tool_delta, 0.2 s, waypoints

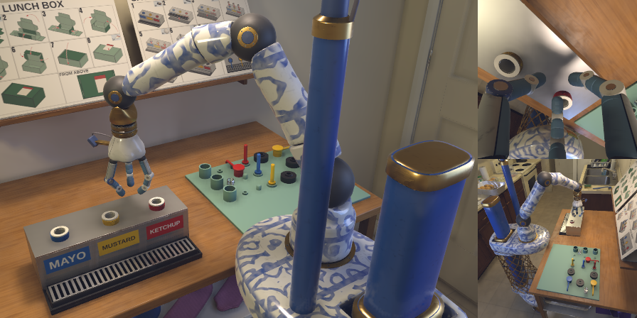R -261 626 1005, 0 100 0, 72 0 69, 36, tips 0 -26 146, 22 13 146, -23 13 146. Base. Camera 790, 1 47 88, 100 -2 0

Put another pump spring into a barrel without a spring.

R502558504499500504501t500500500i500500500m500501500 B500500500
